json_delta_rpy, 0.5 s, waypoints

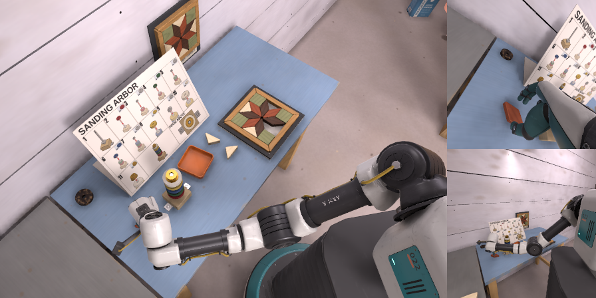R 602 -311 49, 0 0 -100, 43 -91 0, 47, tips 15 16 124, 24 78 125, 6 78 125, -10 40 66, -21 39 59. Base. Camera 440 14 1051, -11 -47 -88, -98 18 3

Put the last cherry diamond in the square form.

{"arm": {"position": {"x": -1.7, "y": 0.2, "z": -17.3}, "grip": 0.43, "thumb": {"thumb_x": 0.0, "thumb_y": 4.0, "thumb_z": 0.0}, "index": {"index_x": 0.0, "index_y": -2.0, "index_z": 0.0}, "middle": {"middle_x": 0.0, "middle_y": -2.0, "middle_z": 0.0}, "ring": {"ring_x": 0.0, "ring_y": 0.0, "ring_z": -1.0}, "little": {"little_x": -0.6, "little_y": 0.1, "little_z": -0.5}}, "base": {"forward": 0.2, "left": 0.1, "turn_left": 0.0}}
